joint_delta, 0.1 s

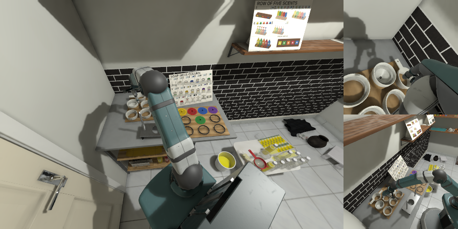R joints 10 40 81 26 0, 720 -103 1001, -8 1 -100, 98 -18 -8, 72, tips 15 -12 123, 16 105 124, 6 43 74. Torso joints 649. Base. Head -39 49. Camera 1 123 1598, 51 -42 -75, -63 -77 0

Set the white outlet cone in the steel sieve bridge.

R490588396494500501t500500500i500500500m500500501 B500500500
